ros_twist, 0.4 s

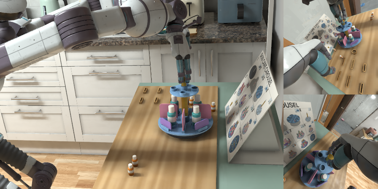R 847 9 231, 1 0 -100, 14 -99 0, 19, tips 20 37 153, 34 77 154, 9 77 153. L 809 306 218, 0 0 -100, -70 71 0, 19, tips 22 -30 153, 23 -86 155, 9 -54 93. Base. Camera 963 -1377 821, -18 89 -42, 98 16 -8

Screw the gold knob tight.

right_twist: {linear: {x: 0.002, y: -0.003, z: 0.002}, angular: {x: 0.01, y: 0.03, z: 0.10}}
right_gripper: {position: 0.019}
right_thumb: {thumb_x: -0.012, thumb_y: -0.051, thumb_z: 0.015}
right_index: {index_x: 0.005, index_y: 0.026, index_z: 0.009}
right_middle: {middle_x: 0.001, middle_y: 0.020, middle_z: 0.007}
left_twist: {linear: {x: 0.000, y: 0.000, z: 0.000}, angular: {x: 0.00, y: 0.00, z: 0.00}}
left_gripper: {position: 0.020}
left_thumb: {thumb_x: 0.000, thumb_y: 0.000, thumb_z: 0.000}
left_index: {index_x: 0.000, index_y: 0.000, index_z: 0.000}
left_middle: {middle_x: 0.000, middle_y: 0.000, middle_z: 0.000}
cmd_vel: {linear: {x: 0.000, y: 0.000}, angular: {z: 0.000}}
